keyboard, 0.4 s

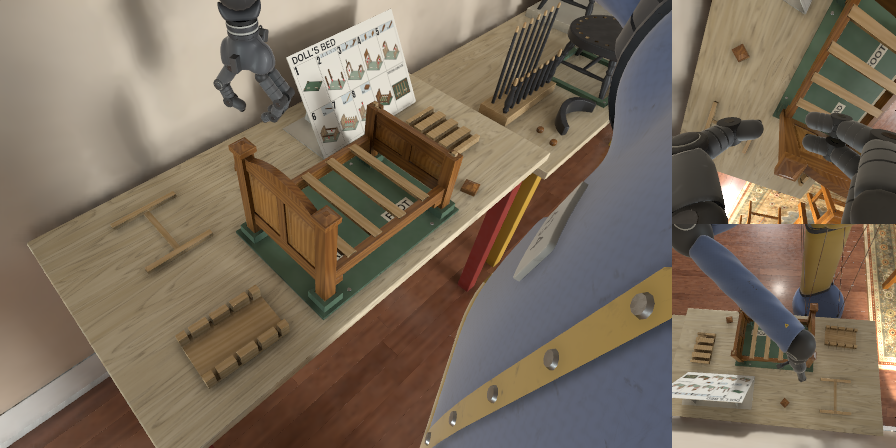R -161 625 836, 2 100 -2, 92 -3 -39, 48, tips 0 -36 159, 15 34 160, -15 34 160. Base. Camera 1694, 2 77 64, 100 -2 0

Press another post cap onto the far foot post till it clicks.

> a41 f36 w72 e16
